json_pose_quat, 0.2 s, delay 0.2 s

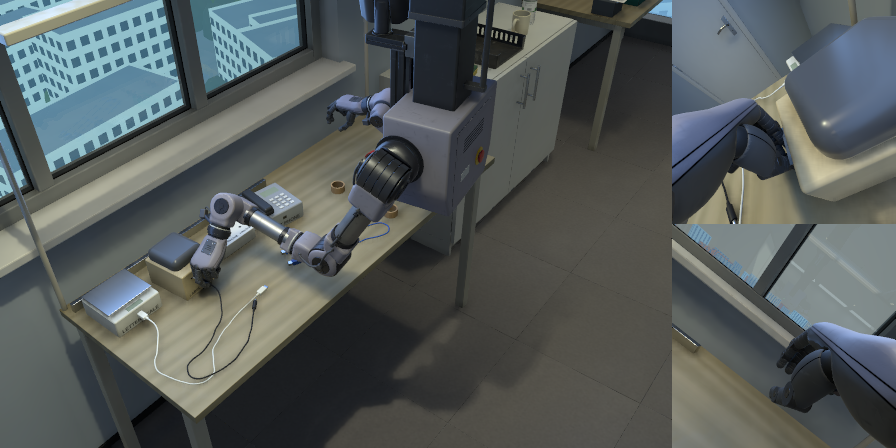R 499 -310 197, 50 0 -87, 87 0 50, 28, tips 15 25 124, 22 68 126, 5 68 125, -11 40 66, -27 38 60. L 517 378 47, 3 3 -100, 0 -100 -3, 7, tips 15 -34 125, 21 -57 127, 5 -55 125, -12 -43 56, -28 -40 51. Base. Camera -564 1360 1339, 43 -66 -62, -86 -52 -4
{"right": {"position": [0.499, -0.310, 0.197], "rotation": [0.183, 0.684, 0.683, 0.180], "gripper": 0.028, "thumb": [0.015, 0.025, 0.124], "index": [0.022, 0.068, 0.126], "middle": [0.005, 0.068, 0.125], "ring": [-0.011, 0.040, 0.066], "little": [-0.027, 0.038, 0.060]}, "left": {"position": [0.517, 0.378, 0.047], "rotation": [0.016, -1.000, 0.000, -0.013], "gripper": 0.007, "thumb": [0.015, -0.034, 0.125], "index": [0.021, -0.057, 0.127], "middle": [0.005, -0.055, 0.125], "ring": [-0.012, -0.043, 0.056], "little": [-0.028, -0.040, 0.051]}, "base": [0.000, 0.000, 0.000]}

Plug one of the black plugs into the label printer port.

{"right": {"rotation": [0.182, 0.685, 0.682, 0.180], "index": [0.022, 0.069, 0.126], "little": [-0.027, 0.037, 0.060]}, "left": {"gripper": 0.018, "thumb": [0.015, -0.028, 0.125], "index": [0.022, -0.065, 0.126], "middle": [0.005, -0.063, 0.125], "ring": [-0.012, -0.042, 0.058], "little": [-0.028, -0.040, 0.053]}}
